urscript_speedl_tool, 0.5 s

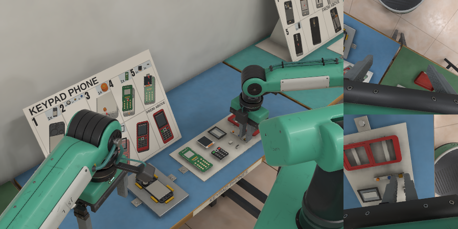R 232 953 1036, 0 100 0, 68 1 -73, 15. L -129 720 558, 0 100 0, -46 0 -89, 110. Camera 987, 0 64 77, 100 0 0

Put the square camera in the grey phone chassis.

speedl(in_tool([0.000, -0.001, 0.012, 0.00, 0.00, 0.00]), a=5) # right
rq_move(220) # right
speedl(in_tool([0.000, 0.000, 0.000, 0.00, 0.00, 0.00]), a=5) # left
rq_move(0) # left
